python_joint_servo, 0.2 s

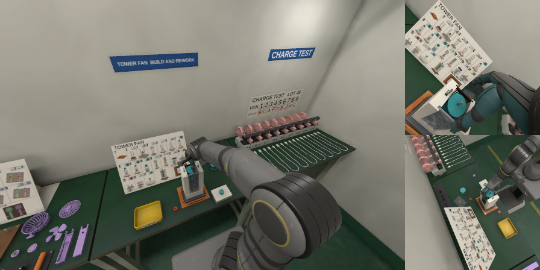R joints -39 -9 -35 126 -15 26 14, 455 23 269, 0 0 -100, 100 1 0, 81, tips 13 -10 103, 20 89 104, 5 89 106. Torso joints 569. Base. Camera 20 128 775, 75 -29 -60, -36 -93 0
arm.servo_j([-0.676, -0.162, -0.607, 2.193, -0.262, 0.446, 0.238])
arm.gripper.move(0.081)
arm.move_thumb(0.013, -0.010, 0.103)
arm.move_index(0.020, 0.089, 0.104)
arm.move_middle(0.005, 0.089, 0.106)
torso.move(0.569)
base.move(0.000, 0.000, 0.000)

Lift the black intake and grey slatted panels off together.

arm.servo_j([-0.677, -0.125, -0.622, 2.233, -0.241, 0.373, 0.225])
arm.move_thumb(0.013, -0.011, 0.103)
arm.move_index(0.020, 0.090, 0.105)
